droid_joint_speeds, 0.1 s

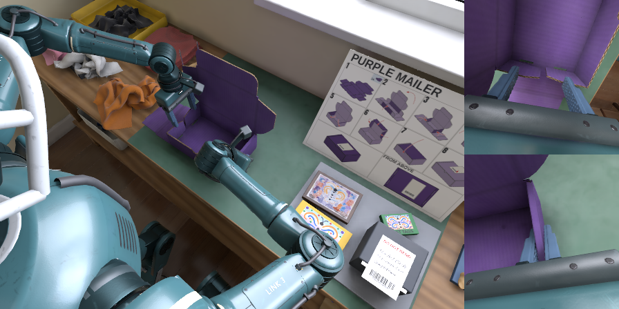R joints 60 19 -87 103 -156 84 -97, 485 -13 760, 60 3 -80, 5 -100 0, 10. L joints 98 45 -115 98 95 -66 -38, 474 210 803, 2 -8 -100, -100 -3 -1, 74. Torso joints 313. Base. Camera 147 -279 1480, 38 35 -85, 63 -78 -4

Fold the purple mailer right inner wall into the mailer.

[-0.05, -0.04, -0.05, -0.08, -0.06, -0.06, 0.03, 0.92, 0.00, 0.00, 0.00, -0.01, 0.00, 0.00, -0.01, 0.31, -0.001, 0.000, 0.000, 0.00]
